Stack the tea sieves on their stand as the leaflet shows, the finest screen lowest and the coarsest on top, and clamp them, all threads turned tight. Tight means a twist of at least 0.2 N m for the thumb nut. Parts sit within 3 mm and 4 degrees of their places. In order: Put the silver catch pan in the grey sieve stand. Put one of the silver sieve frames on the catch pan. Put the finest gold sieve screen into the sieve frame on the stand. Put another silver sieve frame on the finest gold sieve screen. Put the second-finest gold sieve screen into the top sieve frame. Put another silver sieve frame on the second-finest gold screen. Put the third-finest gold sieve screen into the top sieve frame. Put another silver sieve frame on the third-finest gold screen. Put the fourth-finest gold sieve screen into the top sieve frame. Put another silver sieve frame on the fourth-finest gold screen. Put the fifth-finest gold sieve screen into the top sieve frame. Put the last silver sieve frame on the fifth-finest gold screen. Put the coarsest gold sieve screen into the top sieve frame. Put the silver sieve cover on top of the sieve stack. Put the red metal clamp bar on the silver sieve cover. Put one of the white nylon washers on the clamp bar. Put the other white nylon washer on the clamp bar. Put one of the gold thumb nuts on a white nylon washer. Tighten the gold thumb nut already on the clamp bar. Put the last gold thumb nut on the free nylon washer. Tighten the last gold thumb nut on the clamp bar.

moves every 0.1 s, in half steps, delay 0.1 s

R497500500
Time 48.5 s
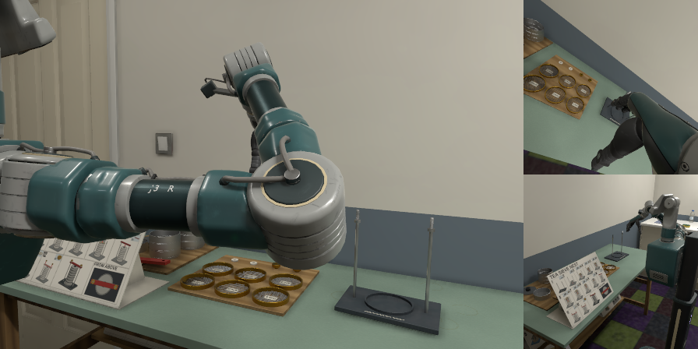C505 R503522429500600500551500586096t515488623i521606624m504606625r487607622l472604602e509521342

R496500501
R491502504502500503500
R485504510503500508500
R475506517506498515500
R467508526506498523500
R457508530508500529500e504502509
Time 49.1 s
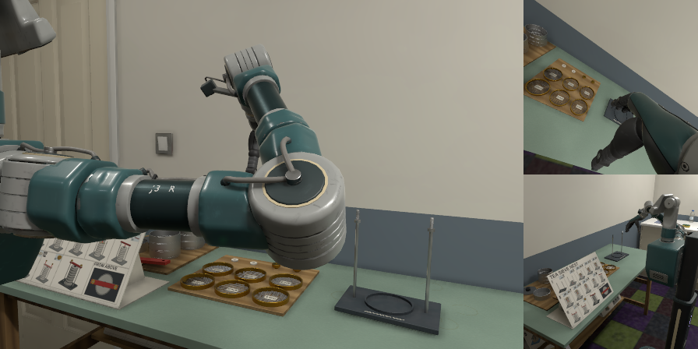C505 R500522431494600502551501586096t515488623i521606624m504606625r487607622l472604602e509521343

R448506537508500536500
R437504539509500545500
R429500542510502552500
R423494544507504559500
R417486546504506565500
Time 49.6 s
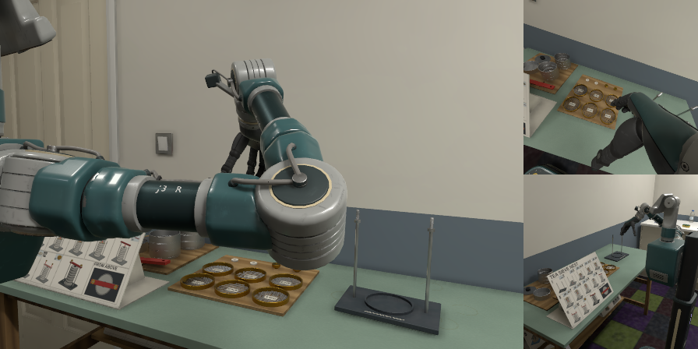C505 R483523442454588510548515586096t515488623i521606624m504606625r487607622l472604602e510524350

R414478545501510575500
R416468544494512582500
R419456545487514590500e504476509
R427446549482518596500e503458500
R441436548473522602500e502476510
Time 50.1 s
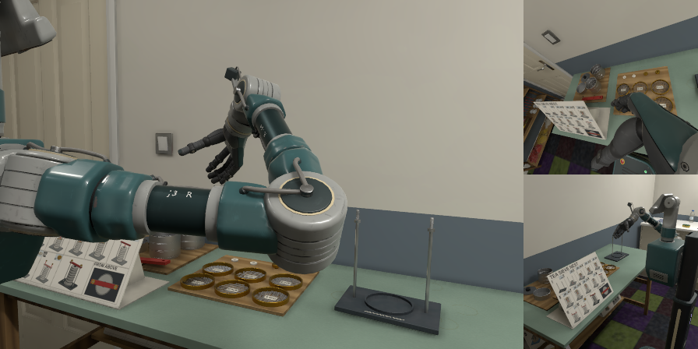C505 R459513455408536515533551580096t515488623i521606624m504606625r487607622l472604602e512523356

R456436555465522607500e504498527
R474436564456522611500e504500534
R490438573448522614500e504500537
R507444580443522618500e503498539
R520454588437522620500e501498540
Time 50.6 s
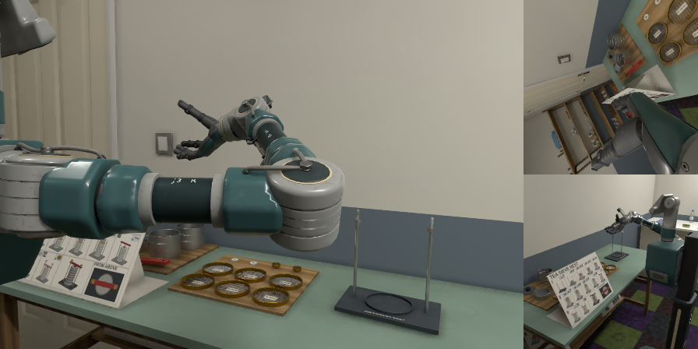C505 R452492473421453538475583550096t515488623i521606624m504606625r487607622l472604602e512522365

R531464593434520622500e501496543
R530474591434520619500
R524484586438520610500
R512490572443518601500
R497490556450518589500
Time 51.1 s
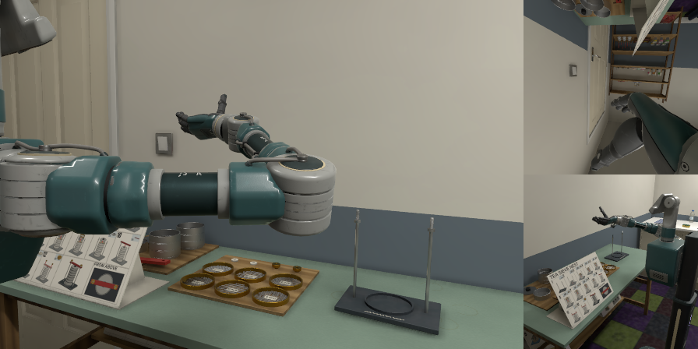C505 R462484496491439579413544524096t515488623i521606624m504606625r487607622l472604602e512520376

R483492541456518577500
R470492526461518569500e489472544
R461498515460518562500e488474542
R456504504461518556500e485468542
R453512496462518551500e483464541
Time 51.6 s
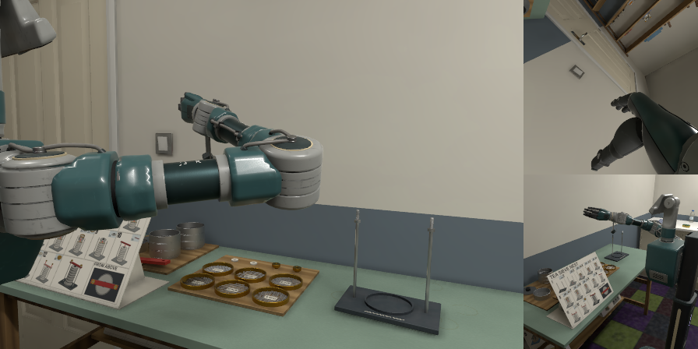C505 R459485507537491592408485535096t515488623i521606624m504606625r487607622l472604602e508512390

R455522488462520546500e484464536
R460534481458522544500e482466534
R467544474455526544500e481466533
R481556472449528543500e481468528
R495566472445530541500e483470521
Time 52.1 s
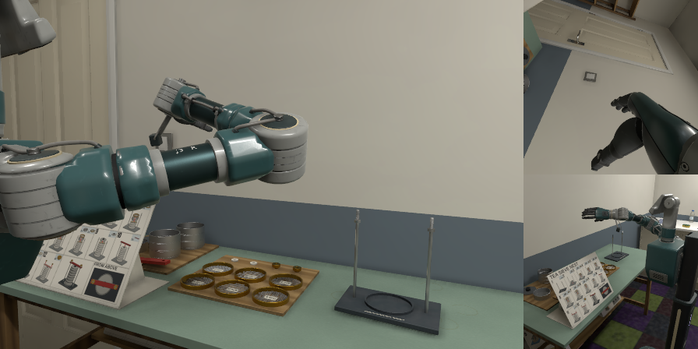C505 R451495502548542577430467563096t515488623i521606624m504606625r487607622l472604602e504503399

R509568474447530539500e489478512
R519562479450526537500e493486507
R525554483452522536500e496494505
R528544488458518534500e498496501
R525536490465514534500e502502496
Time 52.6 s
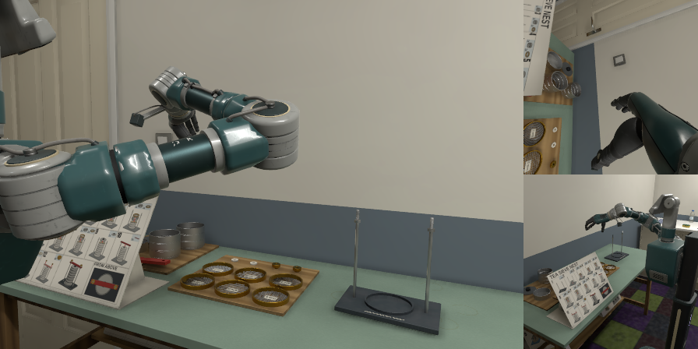C505 R454511496542582539455481587096t515488623i521606624m504606625r487607622l472604602e502500401

R523530491470512533500e503500493
R521526492473512531500e502502496
R518518495479510529500e504504495
R515514497484508526500e504504495
R512510496486506522500e502504496
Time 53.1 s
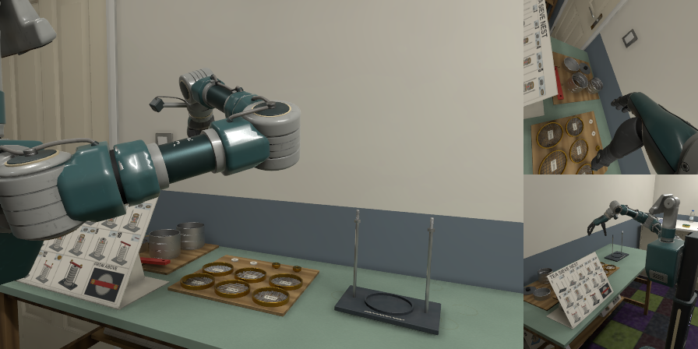C505 R460520492515598509470495595096t515488623i521606624m504606625r487607622l472604602e503501399

R510508498488506518500e502504496
R508506497491506516500e502502496
R505504497494504512500
R502502499
R500500500498500501500
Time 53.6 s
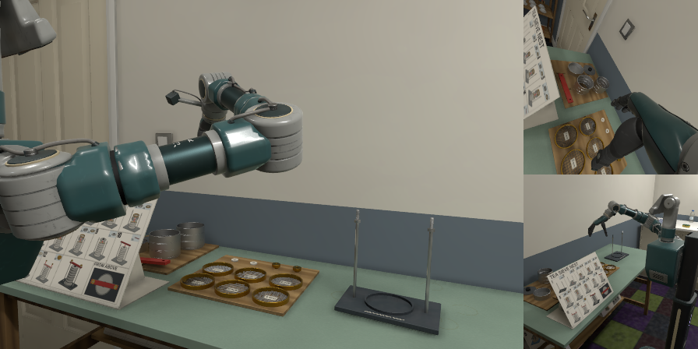C505 R463521491500600500475500597096t515488623i521606624m504606625r487607622l472604602e504501398

hold
R496500498500500500500
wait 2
R497502500
R496502501
R494504499
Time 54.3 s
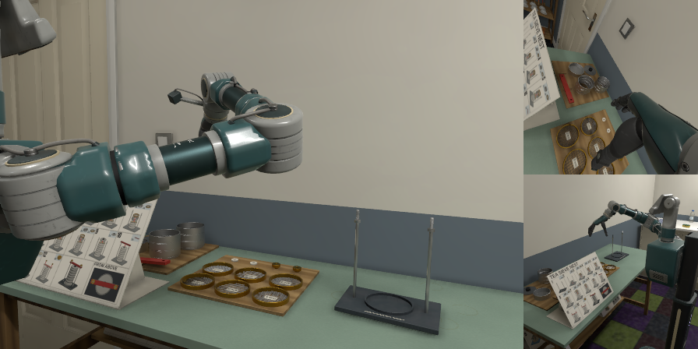C505 R463521491500600500475500597096t515488623i521606624m504606625r487607622l472604602e504501398

hold
hold
hold
B503502502
B510506508
B520512517
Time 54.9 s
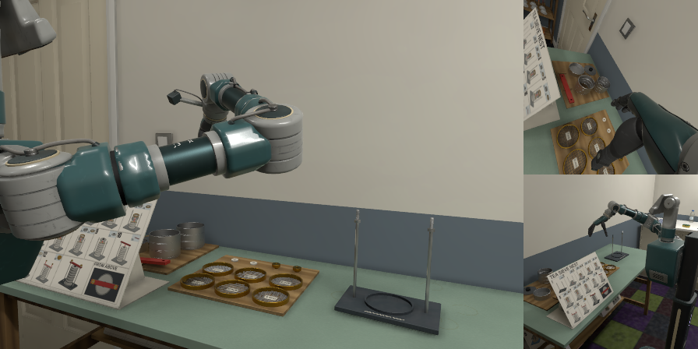C505 R462522491500600500475500597096t515488623i521606624m504606625r487607622l472604602e504502399

B530518526
B538524533
B543528537
B546530540
B547530541
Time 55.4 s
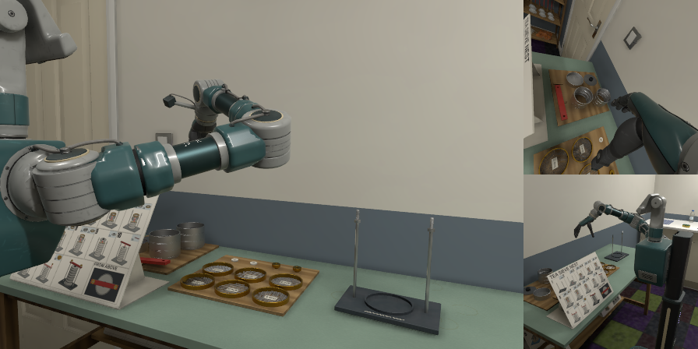C505 R450522517500600500466500594096t515488623i521606624m504606625r487607622l472604602e500502429

B546530541
B543528538
B538524533
B531519527
B522514519
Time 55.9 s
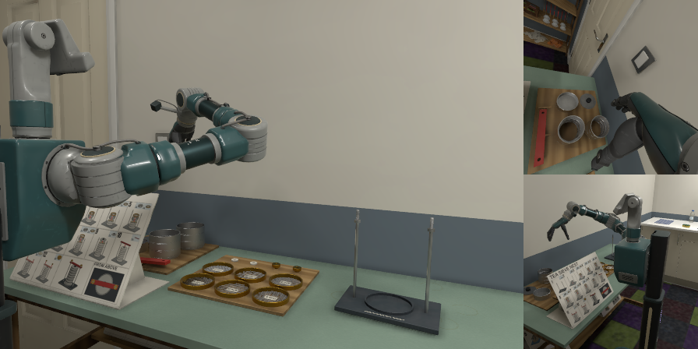C505 R425522556500600500452500588096t515488623i521606624m504606625r487607622l472604602e487501478

B512508511
hold
R499500496
hold
hold
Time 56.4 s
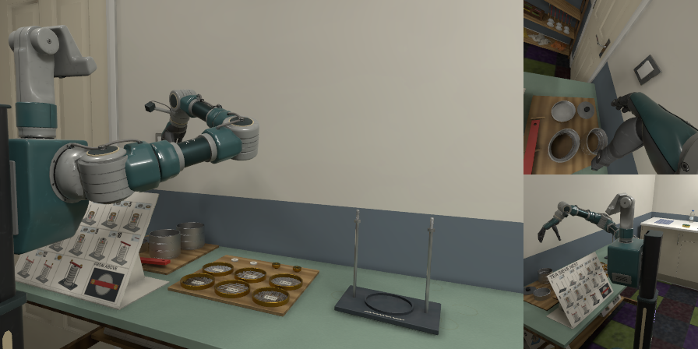C505 R420521562500600500450500586096t515488623i521606624m504606625r487607622l472604602e485501484

hold
hold
hold
hold
Rt500497499i500504498m500501499
Rt500490495i500512494m500507496r500504498l500502499
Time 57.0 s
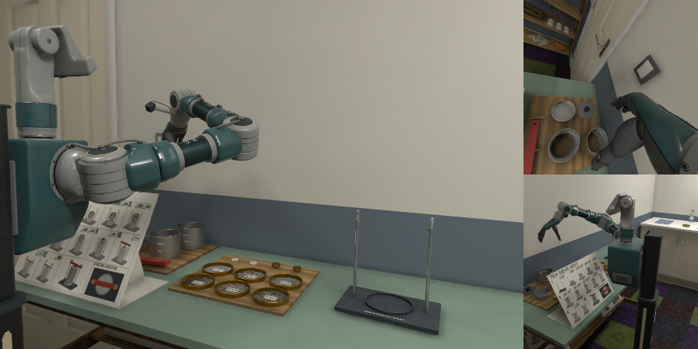C505 R420522562500600500450500586096t515488623i521606624m504606625r487607622l472604602e485502484

Rt500482490i500517490m500512493r500512493l499507495
Rt501481487i500521485m500519487r500515490l499513490
Rt499486489m500513490r500515489l499514488
Rt499493493i500510491m500511491l498514486
Ri500504495r500508493
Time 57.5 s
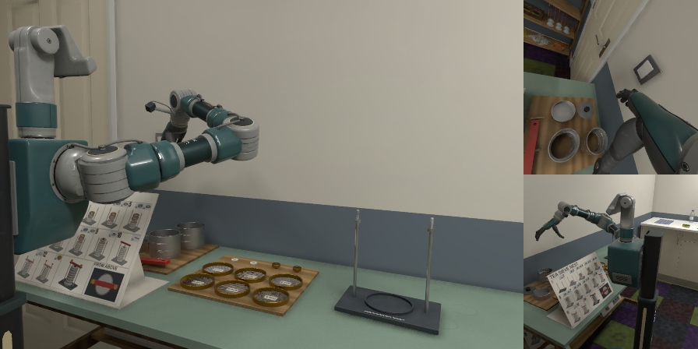C505 R420522562500600500450500586096t515464608i521629609m504627611r487626609l470621589e485502484

Rt498500499i500501498
R496502499t501502501i500493505m500497502r500497502l501497503
R489516499t501507506i500487510m500491507r500490509l502492509
R479534501t501512510i500487510m500488510r500489509l502490510
R467558503500498500500t500511508i500494504m500489508r500495504l501492507
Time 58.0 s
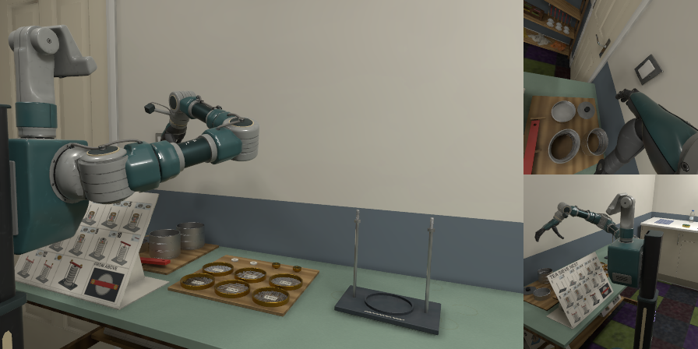C505 R419524562500600500450500586096t515468611i521621615m504624614r487623612l471619591e485502484

R456576507t500508505i500496503m500495504r500495503
R449590507500498500500t500502502i500498501m500500499l500499501
R446596508500496500500t500505502i500491504m500497501e487534524
R446598508t500496497i500499500m500498501e480532528
R445598506500498500500t500499499e478536529
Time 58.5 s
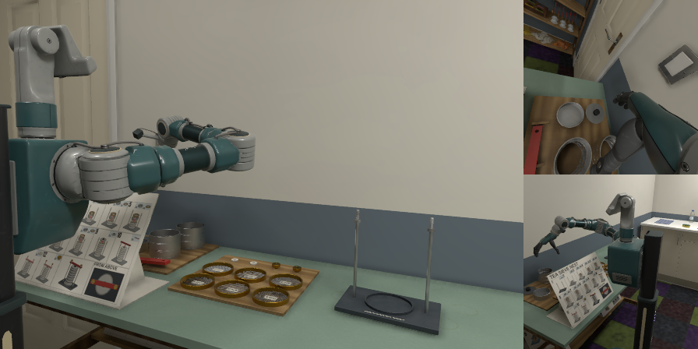C505 R407545564500600500447500585096t515480619i521611620m504615619r487616616l472613596e483510490

R445598506500498500500t500507503i500499501e476542529
R446600508500496500500t501522507i500490504m500496501e472546531
R446600508t500499500i500501500m500500501e469546532
R446598508502498499500t500492497m500501500
R448594507502498499500
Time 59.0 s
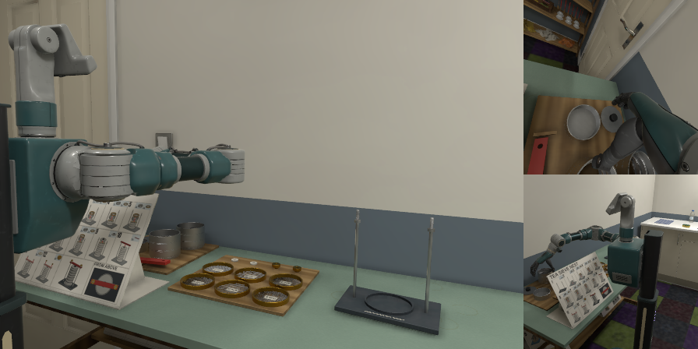C505 R392574567500600500445501584096t515483620i521612620m504614621r487616616l472613596e474523499

R451588506
R461570505500498500500
R473550503
R485526501
R493510498
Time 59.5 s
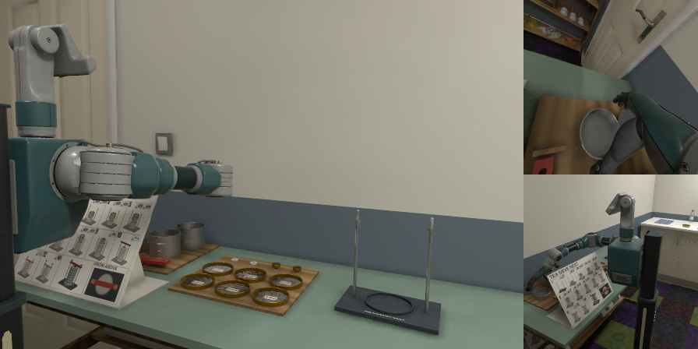C505 R383590568501600499444501583096t515479618i521614619m504615620r487616616l472613596e467532503

hold
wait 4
R501500497
Re504494499
hold
hold
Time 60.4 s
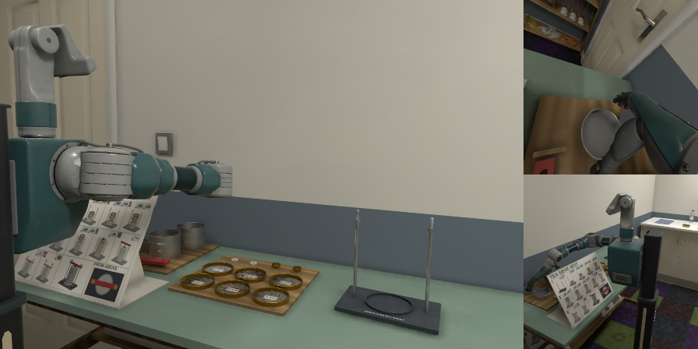C505 R384590568500600500444500583096t515479618i521614619m504615620r487616616l472613596e467532503

hold
R497512499
R497524497
R497530497
R497530499t500504502i500497502m500498502r500498502l500497502
R497530499t500506503i500495503m500496503r500496503l500495504
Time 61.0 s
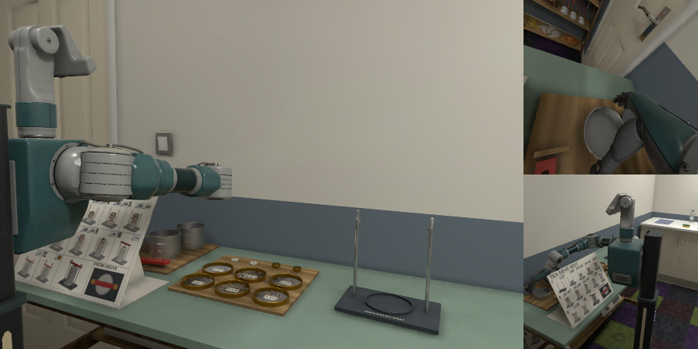C505 R383594568500600500444500583096t515479618i521614619m504615620r487616616l472613596e466535503

R497526499i500494503m500495503r500495503l500495504
R497514499t500504502i500494503m500494503r500494503l500495503
R497506499t500503502i500495503m500495503r500494503l500494504
Rt500503502i500496502m500495502r500495502l500496503
R499502498t500504502i500501500m500495501r500495501
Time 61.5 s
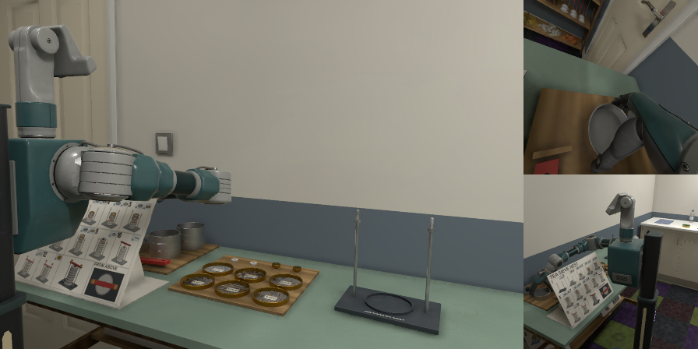C505 R383598568500600500444500583096t515486622i521607624m504607625r488607621l471604602e466537503

Rt500501500m500495500r500495500l501498501
Rt500507502i500496501m500499500r500496500l501497501
Rt500522505i500488504m500496501
Rt501536506i500482505m500492501
Rt501541505i499480505m500490501r500499500
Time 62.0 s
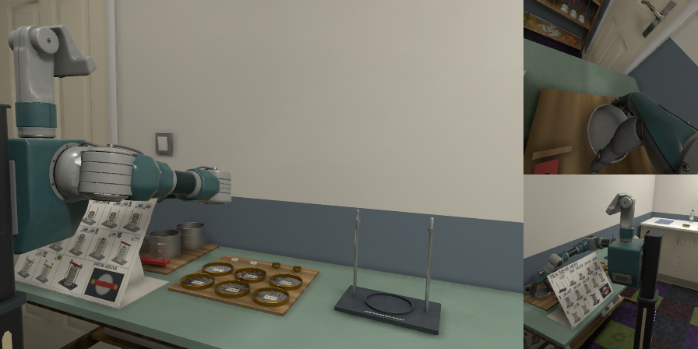C505 R383598568500600500444500583096t515486622i521605624m504605626r488602622l473600604e466537503

Rr500494501
Ri499479505m500489501r500493501
hold
R499502498
R499490498
R499472498
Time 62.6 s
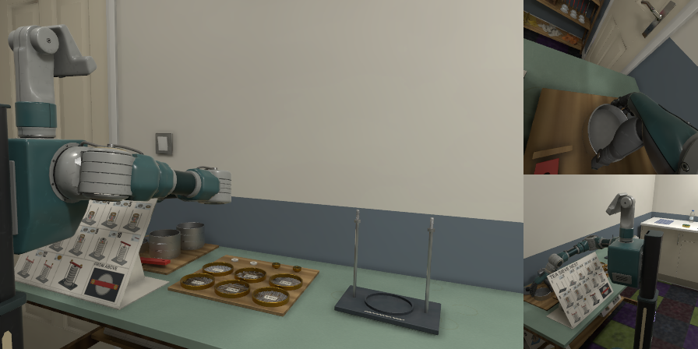C505 R383598568500600500444501583096t516489623i521606624m504604626r487601622l473600604e466536503

R499448498e507466502
R502430495t499537503r501494501e509456501
R509412489500502500500e517452494
R517400481e523448488
R531400473500506500500e536444477
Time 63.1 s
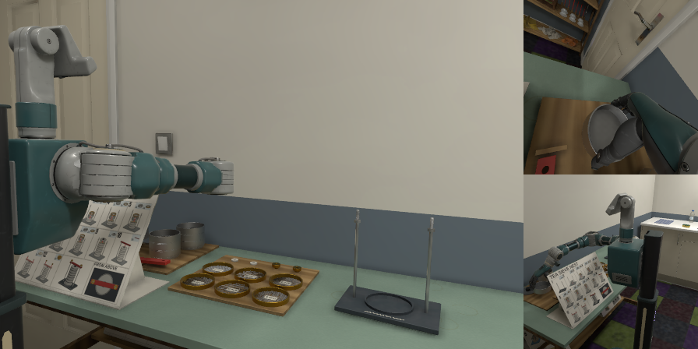C505 R384584567500600500444500583096t515489623i521605624m503604626r487601622l473600604e469529503

R545410464500508500500e543446466
R561426449500510500500
R571442442500512500500
R579464435500514500500
R584482431499516498500
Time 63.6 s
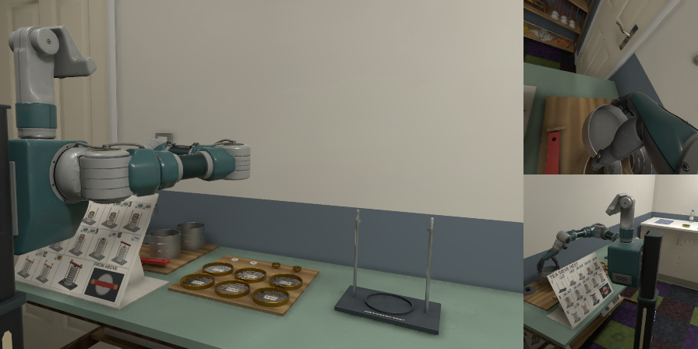C505 R400560555500600501452499588096t515489623i521605624m503604626r487601622l473600604e485516488

R586498430497516499500
R586508430497516499500e562502403
R586516430499516498500e555506396
R586516430499516498500e547506391
R584518431498516501500
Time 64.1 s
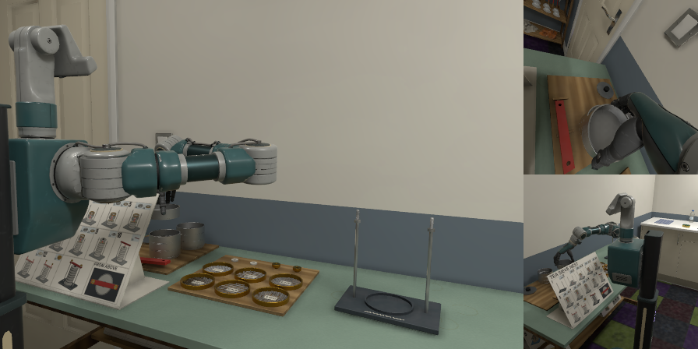C505 R421560538500600501464499593096t515489623i521605624m503604626r487601622l473600604e498517467

R584516431500516500500
R584518431499516498500t499537503i498480504m502490500
R584518431499516498500
R584518431497516499500
R587516432499514498500
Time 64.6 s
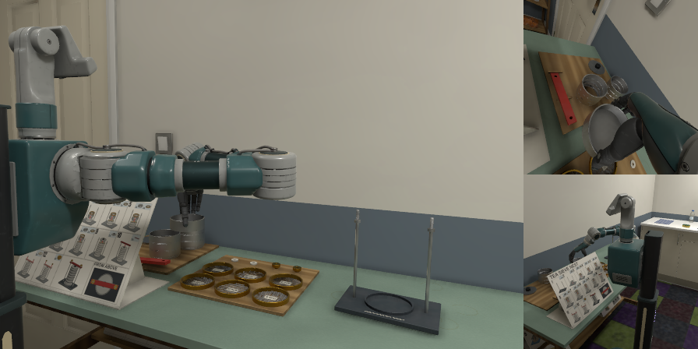C505 R444565520500600500479500598096t515489623i521605624m504605625r487601622l473600604e505521435

R587516432499514498500
R584516431500516500500m500488501r501493501
R584516431500516500500
R586516430499516498500e453502389
R587516432499516498500e450504399
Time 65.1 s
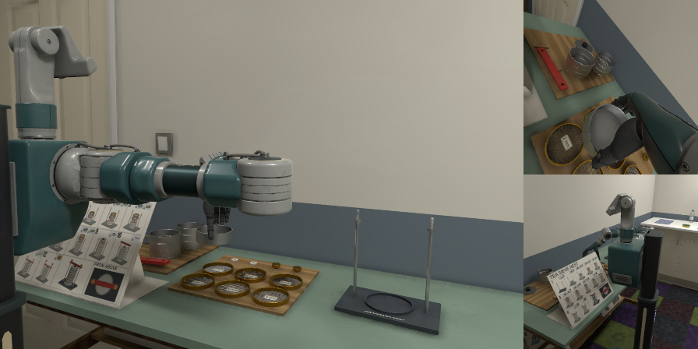C505 R469570500500600500494500600096t515489623i520605624m504605625r487601622l473600604e496522394

R585516433500516500500e444504411
R587516432500516500500e444502422
R587516432499516498500e447502433
R587516432497516499500e453500444
R585518433497516499500e457504454
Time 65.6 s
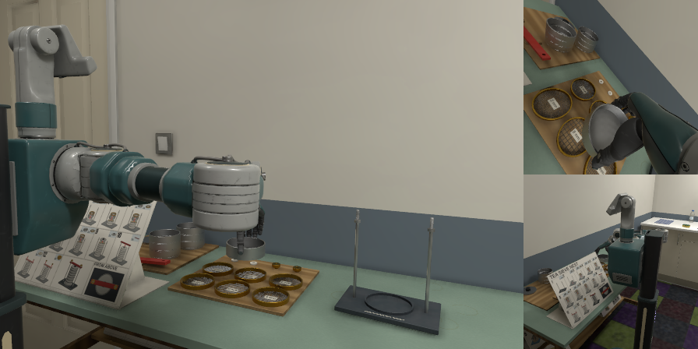C505 R492574482500600500508500600096t515489623i520605624m504605625r487601622l473600604e482523374

R585516433499516498500e461504461
R585516433499516498500e466504469
R587516432500516500500e473510477
R587516432500516500500e480510484
R587516432499516498500t499535503e482508485
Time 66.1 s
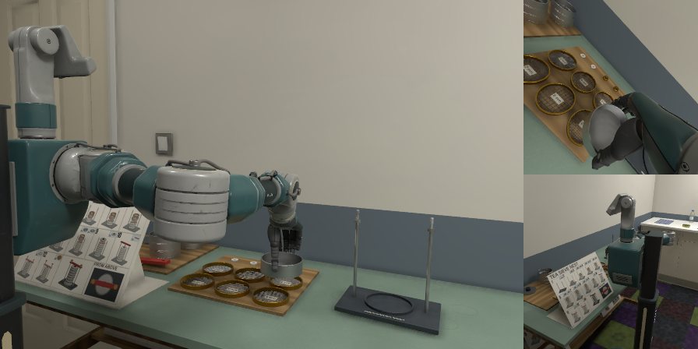C505 R515578464500600500522500597096t515489623i520605624m504605625r487601622l473600604e474525367

R585516433499516498500e489512491
R587516434499516498500
R589518440500516500500
R595518450500516500500
R600520466499516498500
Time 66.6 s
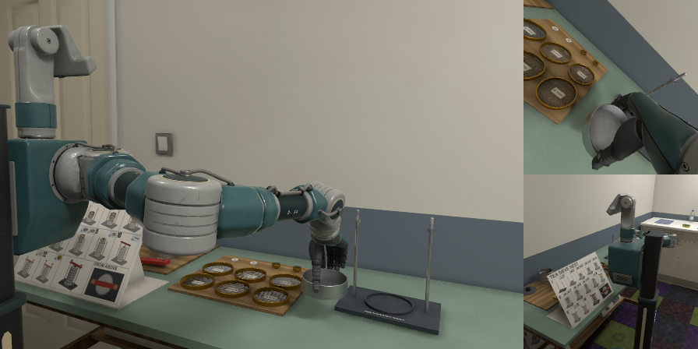C505 R537582448500600500535500594096t514489623i520604625m504604625r487601622l473600604e473527366

R604520488499514498500
R602522514499512498500
R597520541499510498500
R587518561499508498500
R573516576
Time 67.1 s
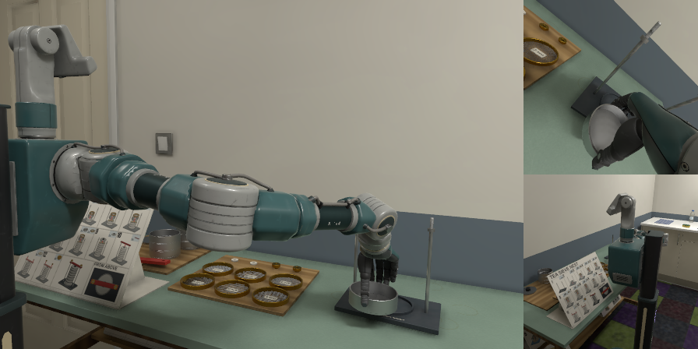C505 R566588448500600500546500589096t514489623i520604625m504604625r487601622l473600604e490529385

R559514579
R539508563
R522504539
R509502520
R505502513
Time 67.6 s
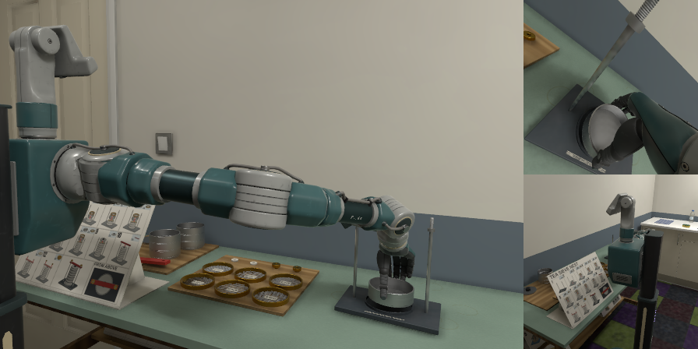C505 R578591462500600500547500588096t514489623i520604625m504604625r487601622l473600604e499527400

R501500510
R501500508
hold
hold
hold
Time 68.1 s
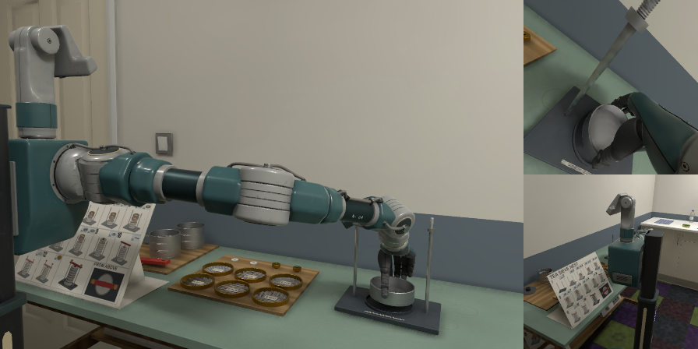C505 R579591464500600500547500588096t514489623i520604625m504604625r487601622l473600604e500527403

hold
Ri500482504
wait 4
R496498499
Rt500534504i499481504
hold
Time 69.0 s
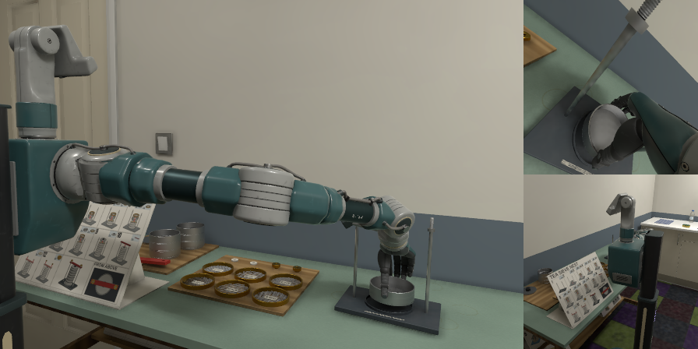C505 R579591464501600500547500588096t514489623i521605624m504605625r488601622l473600604e500527402

hold
R490508497
R485516493
R487518492
R493514498
R498512501
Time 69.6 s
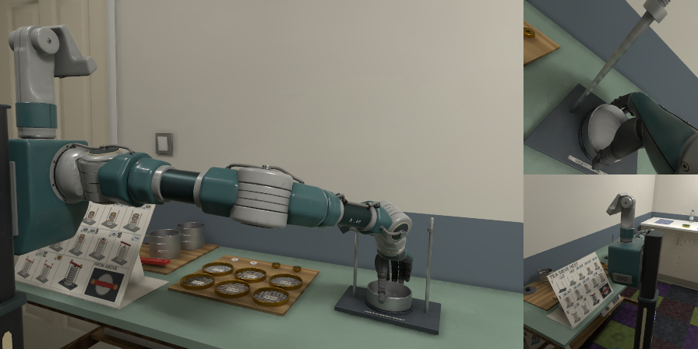C505 R577595463501600500547500588096t514489623i521604625m504604625r488601622l473600604e499527400

R498512501
R498508501
hold
R497500499500500500500
hold
hold
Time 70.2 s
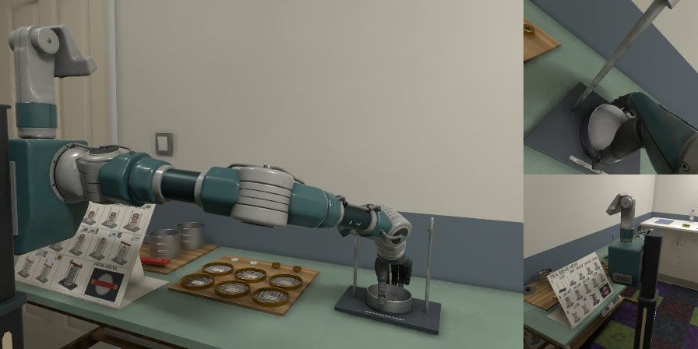C505 R577596463500600500547500588096t514489623i521604625m504604625r488601622l473600604e499527401

R499500503
hold
Rt501534504i498482504m500488502r500493501
hold
hold
hold
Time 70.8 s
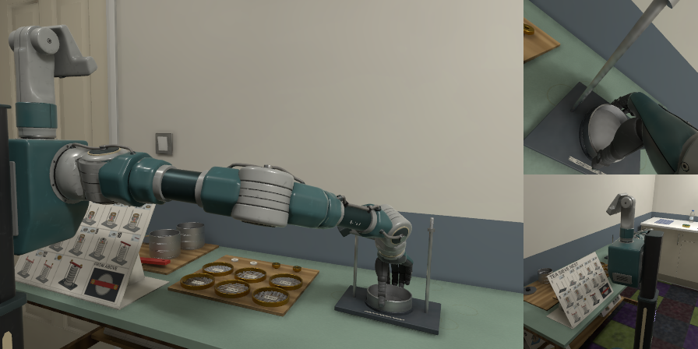C505 R577596464500600499547500588096t515489623i520605625m503604626r487601622l473600604e499527402

hold
R499500503
R499502503t500525504i500487503m501491501r501495501l500499501
Rt500508502i500496501m500497500r500498500l500500501
Rt500499500i500501500m500501500r500501500l500501500
Ri500502499m500502499r500502500l500503498
Rt500499499i500502499m500502499r500502500l500501499
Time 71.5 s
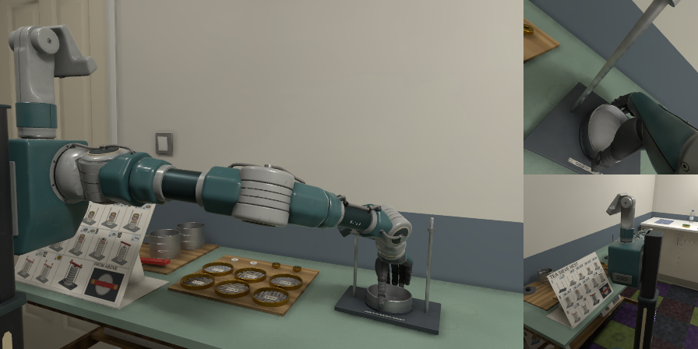C505 R577596464500600499547500588096t515486622i521606624m503605626r487602622l472600605e500527402

Rt500498499i500502499m500503499r500503500
Rt500498498i500502499m500503499l500500499
Rt500499499i500503498m500502499r500504499l499505497
R496496501t500499499i500503498m500502498r500507497l499507496
R498480501t500495497i500507496m500506496r501510495l498514491
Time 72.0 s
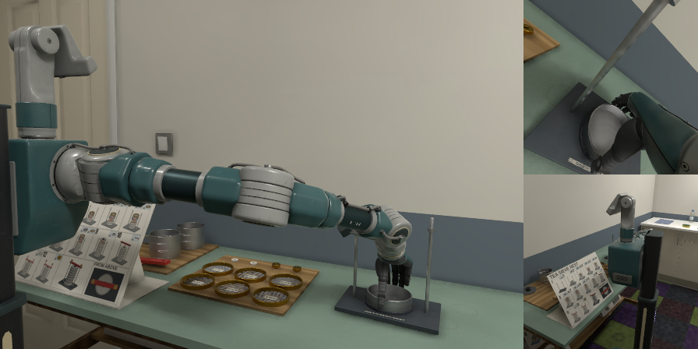C505 R577596464500600500547500588096t515484621i521609622m503609624r487608621l473599605e499527402

R497460499i500505497
R497434499t500496498m501504498l499509494
R501414502l499506496
R510412524l500504497
R518424551l500502498
